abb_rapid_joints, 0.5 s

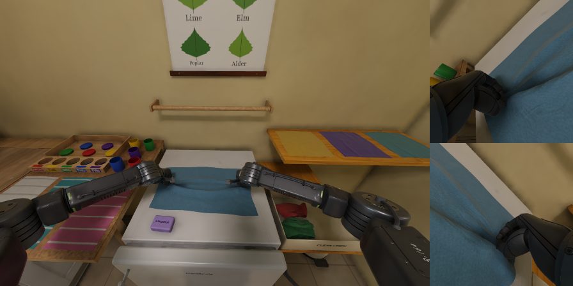R joints 66 36 -83 97 36 -69 68, 580 -114 120, 0 0 -100, 100 0 0, 0, tips 14 40 98, 17 50 103, 4 55 103, -11 56 102, -24 57 92. L joints 69 50 -86 97 42 -57 61, 589 219 120, 1 0 -100, -100 0 -1, 2, tips 14 -40 99, 17 -52 103, 3 -57 103, -11 -57 102, -23 -59 92. Torso joints 714. Base. Head 0 34. Camera 142 0 662, 82 0 -57, 0 -100 0
T_ROB_R: MoveAbsJ [66.3,35.7,-82.7,96.9,36.0,-69.3,68.2], vmax, fine, tool0;
T_ROB_R: g_MoveTo 0.0;
T_ROB_R: Set_thumb [14.3,40.5,98.4];
T_ROB_R: Set_index [17.0,50.4,103.1];
T_ROB_R: Set_middle [3.6,55.0,103.3];
T_ROB_R: Set_ring [-10.9,56.2,102.3];
T_ROB_R: Set_little [-23.6,57.5,92.1];
T_ROB_L: MoveAbsJ [69.0,49.5,-86.0,96.8,42.3,-57.4,60.6], vmax, fine, tool0;
T_ROB_L: g_MoveTo 2.3;
T_ROB_L: Set_thumb [14.2,-39.6,98.6];
T_ROB_L: Set_index [17.0,-52.3,103.1];
T_ROB_L: Set_middle [3.4,-56.6,103.3];
T_ROB_L: Set_ring [-10.9,-57.3,102.4];
T_ROB_L: Set_little [-23.2,-58.8,92.1];
Set_torso [713.9];
Set_base [0.0,0.0,0.0];
Set_head [0.0,34.4];

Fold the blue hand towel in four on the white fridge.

T_ROB_R: MoveAbsJ [66.2,35.5,-82.7,96.4,36.3,-69.2,68.0], vmax, fine, tool0;
T_ROB_R: g_MoveTo 33.1;
T_ROB_R: Set_thumb [12.4,15.9,104.7];
T_ROB_R: Set_index [17.5,63.3,105.6];
T_ROB_R: Set_middle [3.7,63.0,105.8];
T_ROB_R: Set_ring [-10.9,60.9,102.3];
T_ROB_R: Set_little [-23.6,62.7,92.1];
T_ROB_L: MoveAbsJ [68.9,49.3,-86.1,96.2,42.6,-57.3,60.3], vmax, fine, tool0;
T_ROB_L: g_MoveTo 33.6;
T_ROB_L: Set_thumb [12.3,-14.9,104.7];
T_ROB_L: Set_index [17.5,-63.6,105.5];
T_ROB_L: Set_middle [3.4,-61.8,105.0];
T_ROB_L: Set_ring [-10.9,-61.0,102.4];
T_ROB_L: Set_little [-23.3,-62.7,92.2];
